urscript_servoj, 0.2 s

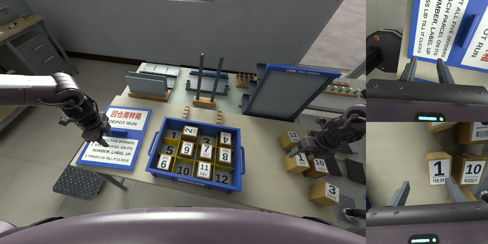R joints 97 86 -119 93 -68 0 -75, 377 -512 915, 0 0 -100, -15 -99 0, 72. L joints -53 128 26 110 -52 10 49, 433 323 963, 0 0 -100, 100 0 0, 40. Torso joints 812. Base. Head 0 54. Camera 128 -1 1513, 58 0 -81, 0 -100 0
servoj([1.6983, 1.5045, -2.0809, 1.6211, -1.1853, -0.0074, -1.3093]) # right
rq_move(89) # right
servoj([-0.9211, 2.2422, 0.4592, 1.9277, -0.9088, 0.1768, 0.8636]) # left
rq_move(163) # left
set_torso([0.812])
set_base([0.000, 0.000, 0.0000])
set_head([-0.0011, 0.9427])

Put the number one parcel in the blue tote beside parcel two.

servoj([1.6825, 1.4912, -2.0727, 1.5201, -1.1801, 0.0233, -1.3982]) # right
set_base([0.000, 0.000, -0.0003])
